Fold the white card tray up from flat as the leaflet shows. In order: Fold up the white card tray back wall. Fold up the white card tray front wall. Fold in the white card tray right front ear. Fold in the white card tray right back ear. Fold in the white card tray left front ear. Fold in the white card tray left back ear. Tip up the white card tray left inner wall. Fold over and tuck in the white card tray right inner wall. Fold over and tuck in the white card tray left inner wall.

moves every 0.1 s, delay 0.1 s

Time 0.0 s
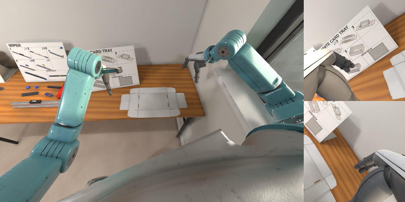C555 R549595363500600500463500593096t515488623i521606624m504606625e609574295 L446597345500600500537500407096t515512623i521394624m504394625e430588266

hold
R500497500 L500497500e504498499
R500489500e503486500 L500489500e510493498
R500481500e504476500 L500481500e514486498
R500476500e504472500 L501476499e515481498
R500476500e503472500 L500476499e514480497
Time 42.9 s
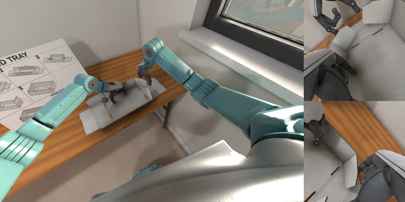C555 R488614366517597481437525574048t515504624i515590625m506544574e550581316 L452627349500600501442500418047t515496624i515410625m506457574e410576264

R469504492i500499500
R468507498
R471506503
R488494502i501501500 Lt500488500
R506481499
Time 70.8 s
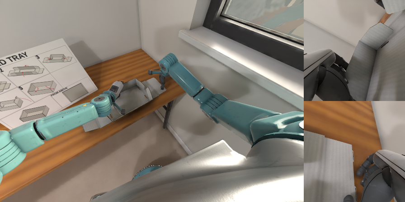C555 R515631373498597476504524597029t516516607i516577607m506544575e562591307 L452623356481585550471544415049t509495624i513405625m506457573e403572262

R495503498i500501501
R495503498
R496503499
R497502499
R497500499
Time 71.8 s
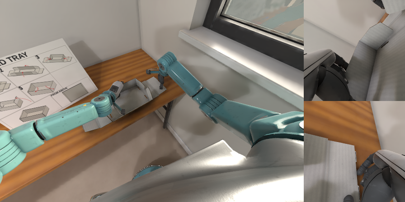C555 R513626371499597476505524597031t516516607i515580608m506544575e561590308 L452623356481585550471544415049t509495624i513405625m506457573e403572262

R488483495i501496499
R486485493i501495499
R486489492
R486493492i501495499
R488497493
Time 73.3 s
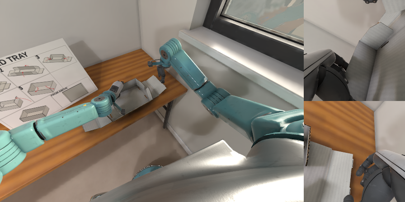C555 R512613370503597476486524596029t516516607i516577608m506544575e563587311 L452623356481584550471544415049t509495624i513406625m506457573e403572262

hold
Rt500500501i499501502
Rt501496508i498507510
Rt502487515i498517516
Rt498478514i500521512
Rt498478507i501515505
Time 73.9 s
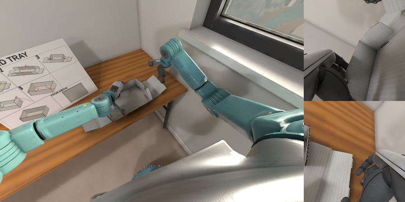C555 R512613370503597476486524596046t518507619i514592622m506544575e563587311 L452623356481585550471544415049t509495624i513406625m506457573e403572262

Rt499487502
Ri501504500
Rt500497499
hold
hold
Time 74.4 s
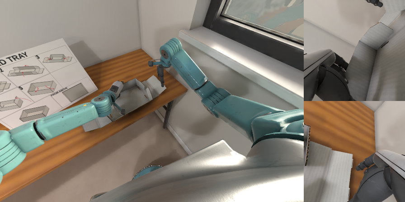C555 R512613370503597476486524596071t516489623i516605624m506544575e563587311 L452623356481585550471544415049t509495624i513406625m506457573e403572262

hold
hold
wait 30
R503505501496501502500t500504502i500497501
R507510501493503504500
R509512500492505506500t500503501
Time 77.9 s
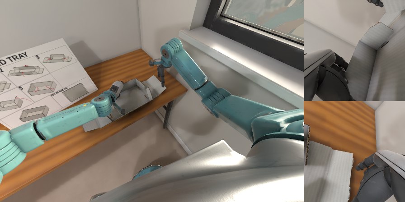C555 R514615370500596471487528595068t515490624i516603625m506544575e564587311 L452623356481585550471544415049t509495624i513406625m506457573e403572262

R507513500492505506500
R503517502494505504500
R498521503496504503500
R494515498496499504500
R492507492496494507500
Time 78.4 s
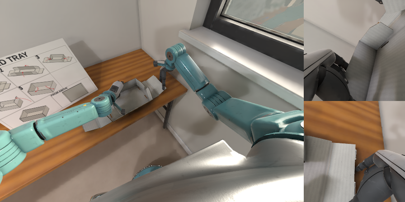C555 R514622369490592462490537592067t516491624i516603625m506544575e564589309 L452623356481585550471544415049t509495624i513406625m506457573e403572262

R492503491497491507500
R491503492498490506500
R489504491499489505500
R487505490498488505500i505493503
R485506489498485506500i506492504
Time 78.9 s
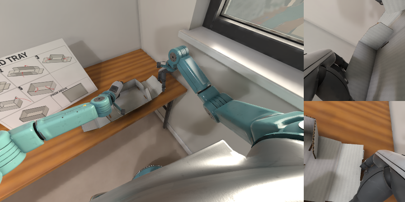C555 R512622366486590460474536590069t515491624i510607622m506544575e565590307 L451623356481584550471544415051t505497624i512406625m506457573e402572262

R483507487499482506500i507491504 L500515500
R483508487499482505500i508491504
R491503494500487504500i505495502
R495498498500491503500i503498501
R497493499500494501500i501500500
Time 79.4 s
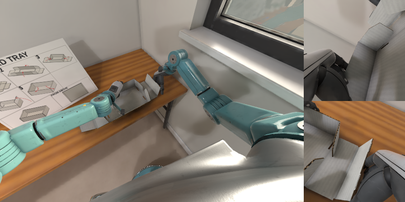C555 R507623361488589457452533581065t515491624i518598626m506544575e565591306 L451623356481584550471544415053t503499623i512406625m506457574e403572262

R498489499501495500500i501501500
R499488499502494500500i501502499
R499489499506491503500i500503499
R497489497509490505500i500504499 L502515499
R494490495509494504500i499505498
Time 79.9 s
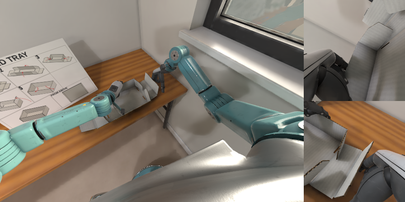C555 R507617360490592463441525577065t515491624i517598626m506544575e567591306 L451623356480585549471543414054t504499623i512404624m506457574e403572262

R492490493508499503500i499506498
R491491493507501502500
R491491493506501501500i501506498
R491491495504500500500i501506498
R492490496502500498500
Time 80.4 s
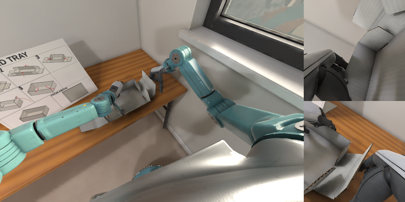C555 R503612357488596474440514579066t515491624i515601625m506544575e569593304 L451623356481584550470544415054t503499623i512405625m506457573e403572262

R493487498502500497500
R494487498502500497500 L500516500
R496492499
Ri502503499
hold
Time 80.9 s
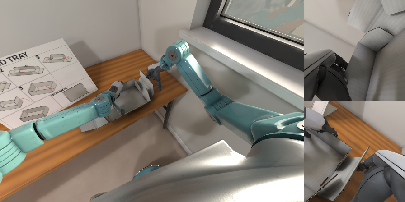C555 R501607356492597477441514580067t515491624i515603624m506544575e567591306 L451623356481584551470544415054t503499623i512405625m506457573e403572262

R499501502
hold
R498502499502501501500t500499500i501504499
R495504494506504503500
R494507491509506505500
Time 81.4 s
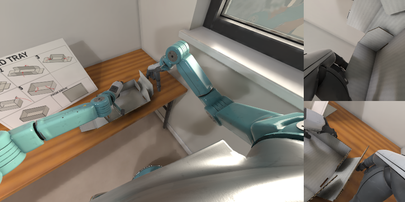C555 R500607355489598481443510582069t515490624i516605624m506544575e567593304 L451623356481584551470544415054t503499623i512405625m506457573e403572262

R493507490510506505500
R494507490509506504500
R496507490508507503500i501500500
R499507490508507502500i501498501
R500507490508507502500
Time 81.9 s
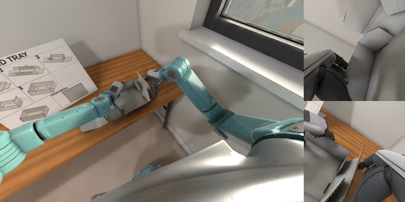C555 R498610350481598500454491588070t515490624i516607623m506544575e571600293 L451623356481584551470544415054t503499623i512405625m506457573e403572262

R499506491509507502500i501497501
R498506493509508502500
R497507494509509502500i500497501
R497507494508509502500i500497501
R497507494509509502500
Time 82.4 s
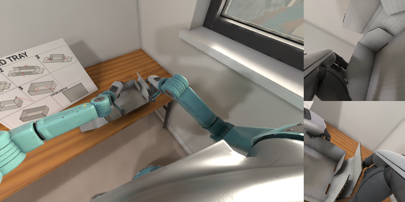C555 R497612346478596519468475591069t515490624i515605624m506544575e571606281 L451623356481584551470544415054t503499623i513405625m506457573e403572262

R497509494512509501500i501496502
R493507499510507500500e494506484
R487503508504502498500
R481500517499497497500i501498501
R478498520498491495500
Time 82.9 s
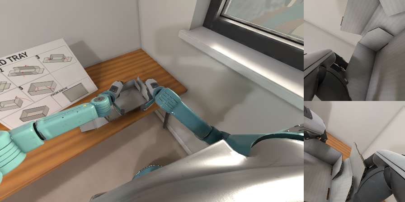C555 R493613348481593531475464590067t515489623i515600626m506544575e566608278 L451623356481584551470544415054t503499623i512405625m506457574e403572262

R480498516500486495500i500502499
R485500507502483496500
R489502500500482496500i501502500
R491504499497482493500t501502501i501502500
R492505501495485492500i501502500
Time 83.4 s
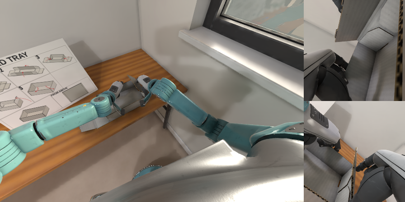C555 R485613350482595526447469579070t515488623i514603624m506544575e567603289 L451623356481584551470544415054t503499623i512405625m506457574e403572262

R493506501493490493500t501503501
R494507501492492494500
R494507501492493494500i503499501
R494509502490495493500t500506502i502494502m500500498
R495511503488497490500t500509502i502490503m500500497
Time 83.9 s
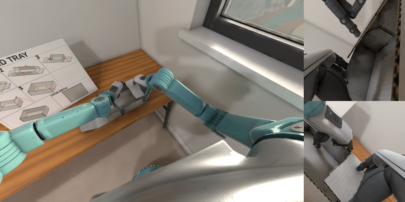C555 R483614350490599512434484574069t515489623i514604624m506544574e565598297 L451623356481584551470544415054t503499623i512405625m506457574e403572262

R496511504487499489500i501491503m500500497
R498511504488501490500t500506502i501496502m500500497
R502511501491501492500t501505502i501499500m500500497
R506509497493501494500t501504502i500501500m500500497
R509507496495498495500t501502501i499502500
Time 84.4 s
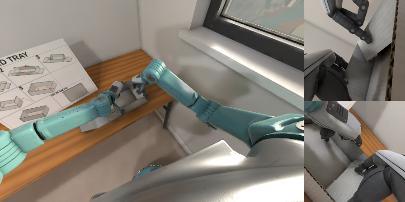C555 R484617349503600496433505574064t515492624i516599626m506544569e559595303 L451623356481584550470544415054t503499623i512405625m506457574e403572262

R509505499497494497500t500501500i499500500
R508504502498491498500m500500501
R508504503499490499500t500499500i499499501m500500502
R507504503499489499500m500500503
R506504505499489499500t500497499i499500500m500500505
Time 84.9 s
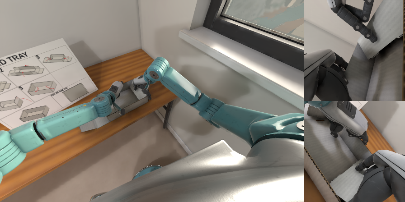C555 R487618348506600495421508561067t515492624i516604624m506544570e563593304 L451623356481584550470544415054t503499623i512405625m506457574e403572262

R505503507499490499500i499499500
R504503507499490499500
R501503510499492499500i499497501
R496504515499495499500
R494504515i498498501
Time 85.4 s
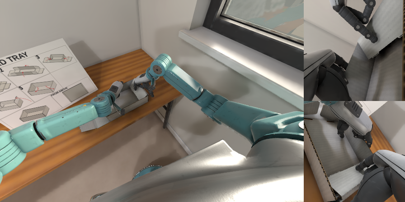C555 R488618351507600496413508548069t515490623i516604624m506544574e564591307 L451623356481584551470544415054t503499623i512405625m506457574e403572262

R496503511
hold
Ri497501499
Ri497502499
R501502503500501499500t500506501i498499500
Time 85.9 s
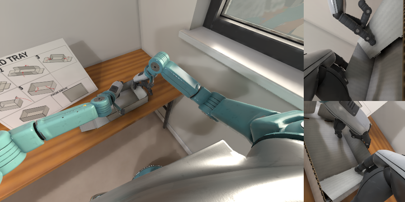C555 R486618354507600496412509547067t515490623i516600626m506544574e561590309 L451623356481584551470544415054t503499623i512405625m506457574e403572262

R501502504499499497500t500512501i499494500
R500501506498497495500t500515501i499490500
R500501506498495495500t500512500
R501502505499494497500t500511500
R502503504499493499500t500512500i499490500
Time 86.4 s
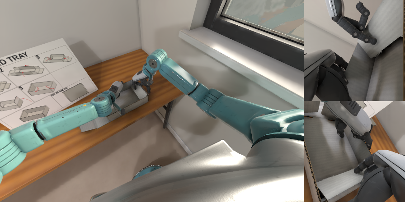C555 R486618355513599495409514539046t515508625i516595625m506544574e558587311 L451623356481584550470544415054t503499623i512405625m506457574e403572262

R502503504500492500500t500512500i499487500
R502503504500490499500t500510500i499487500
R502503505500489499500t500509500i499488500
R502503505499488499500t500508500i500487500
R502503505499487499500t500498499i500497500
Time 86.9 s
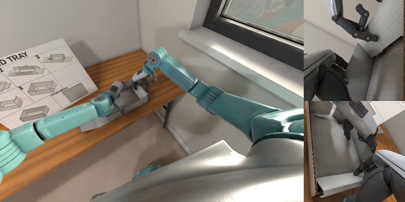C555 R486618356513599497403513521026t515523625i515585625m506544574e558585313 L451623356481584550470544415054t503499623i512405625m506457574e403572262

R502504505500485499500t500500499i500495500m500500499
R501504505500484499500m500500498
R500503504500484499500t500505500i500491500m500500497
R499503504500484499500t500504500
R499504503499483499500m500500498
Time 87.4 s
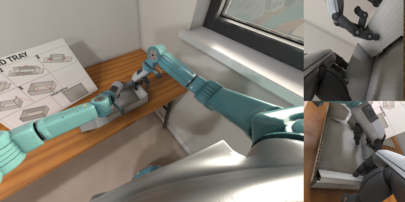C555 R485618358513599501401514494022t515526624i515581626m506544571e555581316 L451623356481584550470544415054t503499623i512405625m506457574e403572262

R499504503499483499500t500503499i501492499
R499504503500483499500t500503499i501493499
R499503502500483499500t500503500i501493500
R499503501499483499500t500502500
R498503501499484499500t500502500
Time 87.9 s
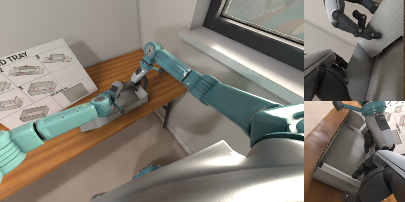C555 R484618358513599505408514464015t515530623i515576625m506544570e549576319 L451623356481584550470544415054t503499623i512405625m506457574e403572262

R498503501500488499500t500503500i500494499
R498503501500493499500t500503500i500494499
R497503501500497500500i501494499
R497503500t500502500
R497503500t500502500i501495500
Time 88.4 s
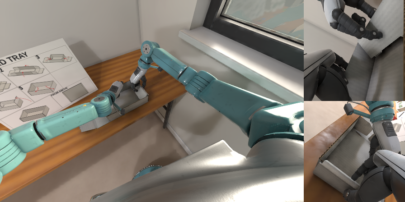C555 R483619358512599507413514453010t516532623i515572625m506544570e545574320 L451623356481584550470544415054t503499623i512405625m506457574e403572262

R497503500
Rt500505499i500496500
Rt500508498i500495499m500500499
Rt501510498i501494499m500500498
Rt501511497i501493499m500500497
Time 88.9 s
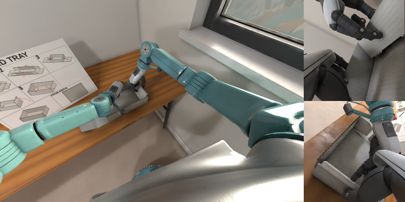C555 R482619358512599507413514453009t515532624i515569625m506544569e545574320 L451623356481584550470544415054t503499623i512405625m506457574e403572262

Ri501492498m500500497
Rt501508498i500495499m500500497
Rt501505499i500498500m500500497
Rt501504499i500500501m500501498
R496503500501500497500t501502499i500501500m500501500
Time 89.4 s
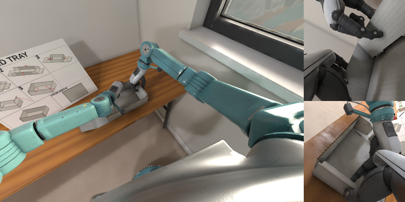C555 R482619358512599507413514453008t515533624i516568625m506544565e545574320 L451623356481584551470544415054t503499623i512405625m506457574e403572262

R492505497503500493500t501501500i500502500m500500502
R490507496505500489500t500502500m500499504
R490508496507500487500m500499504
R492508497506500489500t501513497i500496499
R494508498504500492500t502524492i501488497
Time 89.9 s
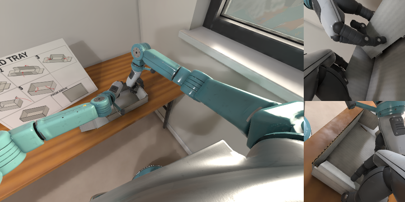C555 R480621356529594516417533455016t515525625i515569625m506543569e539572320 L451623356481584551470544415054t503499623i512405625m506457574e403572262

R496507499502499495500t503531489i502483495m500501498
Rt503531489m500500497
R495505499t504530489m500500497
R496504499t503526491i502488496m500500497
R496504499t502526491i502488496m500501498
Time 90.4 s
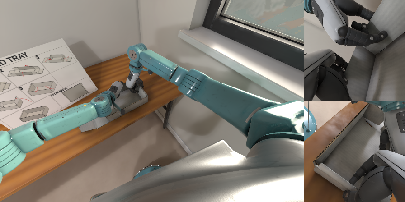C555 R481621357533592518419538456004t516532624i517558622m506544565e538572320 L451623356481584551470544415054t502499623i512405625m506457574e403572262

R496504499t503526490i502488495m500501498
R497504500t503527490
R497504500i501490496
R497504500
Rt502524491m500500499
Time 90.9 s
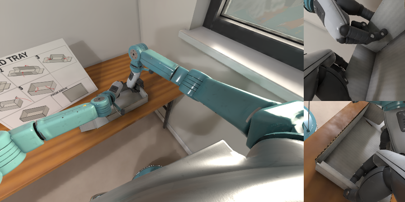C555 R482621358533593518419538455001t516534623i517556622m506545563e538572320 L451623356481584551470544415054t503499623i512405625m506457574e403572262

R497504500
Ri502489496
hold
hold
R499504502498500504500t502520493i501492497
R500504503495500509500t502516494i501495498
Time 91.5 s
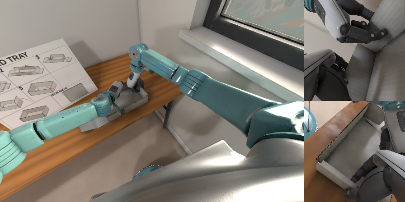C555 R482621358533593518419537455001t515535623i517557622m507545563e539572320 L451623356481584551470544415054t503499623i512405625m506457574e403572262

R501502503493500512500t501513496i500498499
R501499503492500514500t501510497i500499500
R501498503492500515500t501508498i500499500
R500498503492500515500t501509498i501495499
R501498503492500515500
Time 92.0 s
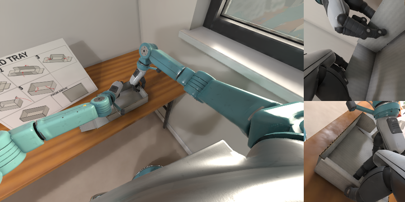C555 R483621358510599506413512452001t516537623i516560623m507545563e545575319 L451623356481584550470544415054t503499623i512405625m506457574e403572262

R501498503492501515500
R501499503491501515500
R501500503492500515500t500508498
R501501502493500514500
R500502502494500511500
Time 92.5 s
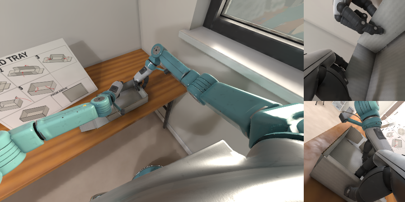C555 R483620358484598491414482453001t516536624i517560624m507545563e548577318 L451623356481584550470544415054t503499623i512405625m506457574e403572262

R500505502496500506500
R499508501
R498511501500500499500
R497513500501500496500t500507498
R498514500503500494500
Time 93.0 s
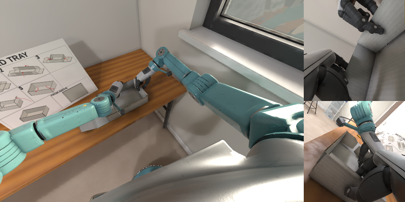C555 R483621359477596488415473454000t516537624i517559623m506545562e547576319 L451623356481584551470544415054t503499623i512405625m506457574e403572263

R498515500503500493500t501509497i500498499
R498516500503500492500i500498500 L501517500
R498516500502500492500t500509497m500500502
hold
R498516500499500496500
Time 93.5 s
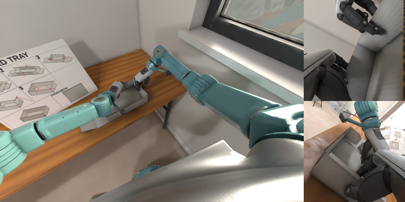C554 R483621359485599494413484453000t516538624i516559624m507545559e547577319 L451623357481584551470544415053t502499623i512404625m506457574e403573263

hold
hold
R496507498502500490500t500515495i501491497m500500504
R493500497506500484500t502524490i503482493
R493500497507500482500t502524489i503482492
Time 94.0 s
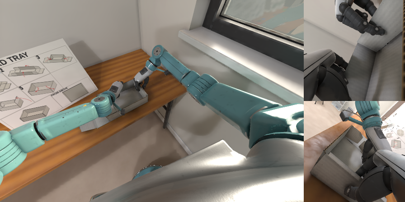C555 R483621359493600498412493452000t516538624i517558623m507545561e547576319 L451623356481584550470544415054t502499623i512404625m506457573e403572262

R494502497507500484500t502527488
R494504498508500485500t503527488 L500516500
R494505498508500485500t503528488i502486494e490492502
R495506498507500485500
R496508499506500486500t503528488
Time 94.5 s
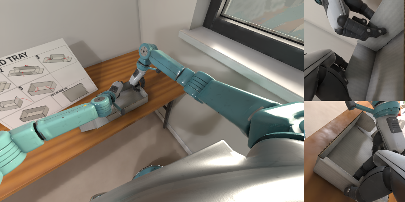C555 R482622358521597512414524454000t516537624i517555622m507545563e542573320 L451623356481584551470544415054t502499623i512404625m506457573e403572262

R497510499505500490500
R498513500503500493500
R499515500502499494500
R499517500502500493500t502528488i502486494m500500499
hold
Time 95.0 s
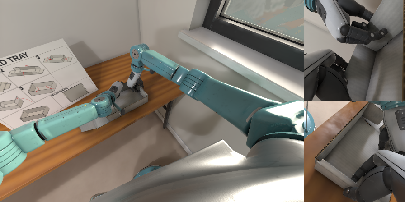C554 R482622359532593518418537456000t517535624i518554622m507545563e538571320 L451623357481584551470544415053t502499623i512404625m506457574e403573263

R500516500501500496500
hold
hold
R502508500497500502500t501526491i499491497
R503502501494500508500t500522492i498494498
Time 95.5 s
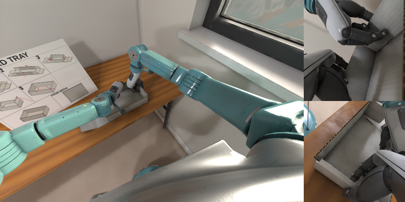C555 R481623359532593519419538456000t517535624i519554621m507545562e539572320 L451623357481584551470544415053t502499623i512404625m506457574e403573263

R503499502492500512500t501519494i499496499
R502498502492500513500t501516494i500496499
R502497502492500513500t502514495i501497499
R501496502492500514500t502512496i501495499
R501496502492500515500t502511497
